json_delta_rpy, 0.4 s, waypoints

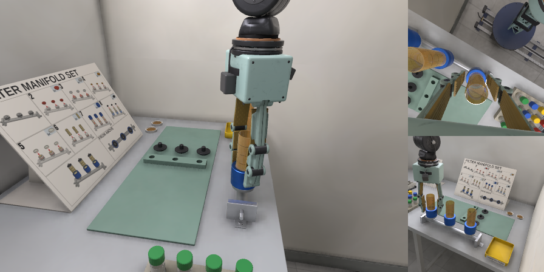R 553 -189 106, 0 0 -100, -36 93 0, 72. Camera 581 267 389, 13 -90 -43, -99 -15 2

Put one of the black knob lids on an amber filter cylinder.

{"arm": {"position": {"x": 4.8, "y": -8.2, "z": 106.5}, "rotation": {"roll": 0.2, "pitch": 0.0, "yaw": 16.4}}}
